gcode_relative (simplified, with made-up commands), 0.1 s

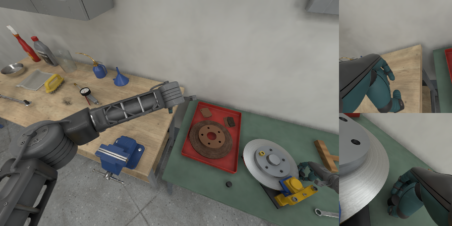R 467 -669 18, -1 0 -100, 96 -28 -1, 27, tips 15 26 124, 24 69 125, 6 69 125, -10 40 66. L 663 39 269, 3 0 -100, -95 -30 -3, 14, tips 17 -26 107, 17 -68 108, 6 -43 74, -10 -41 66. Base. Camera 234 5 780, 61 4 -79, 7 -100 0

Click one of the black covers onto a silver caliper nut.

T1 G91 G1 X0.0 Y0.0 Z0.0 A0.0 B0.0 C0.0 S20.6
T1 M100 (thumb) 0.0 1.4 0.0
T1 M100 (index) 0.0 -1.3 0.0
T1 M100 (middle) 0.0 -1.3 0.0
T2 G91 G1 X0.0 Y0.0 Z0.0 A0.0 B0.0 C0.0 S14.6
